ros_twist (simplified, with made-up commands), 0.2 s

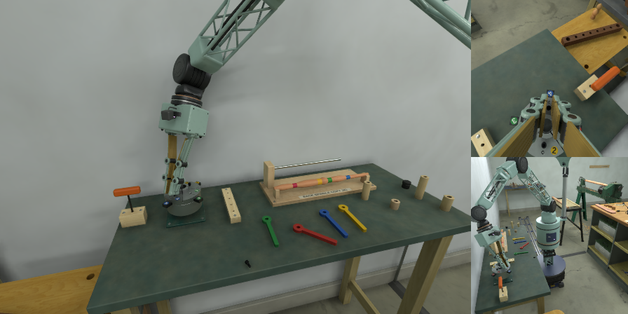R 776 -519 982, 29 30 -91, 71 -71 0, 9. Base. Camera 699 93 1325, -17 -90 -40, -98 21 -4

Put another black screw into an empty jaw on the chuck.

twist: {linear: {x: 0.000, y: 0.000, z: -0.015}, angular: {x: 0.00, y: 0.00, z: 0.00}}
gripper: {position: 0.009}
cmd_vel: {linear: {x: 0.000, y: 0.000}, angular: {z: 0.00}}
